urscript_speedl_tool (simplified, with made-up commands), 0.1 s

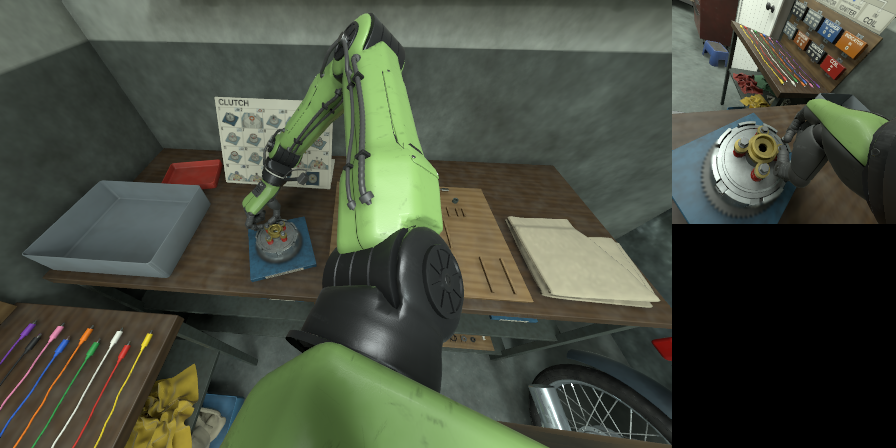R -202 518 395, -1 99 -11, -80 -7 -60, 5, tips 17 33 106, 18 62 108, 6 43 73, -10 40 65. Base. Head -66 52. Camera 611, 0 79 61, 100 0 0

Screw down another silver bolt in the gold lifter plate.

speedl(in_tool([-0.001, -0.002, -0.007, 0.00, 0.01, -0.09]), a=5)
rq_move(242)
set_thumb([0.000, 0.000, 0.000])
set_index([0.000, 0.000, 0.000])
set_middle([0.000, 0.000, 0.000])
set_ring([0.000, 0.000, 0.000])
set_base([0.000, 0.000, 0.00])
set_head([0.00, 0.00])
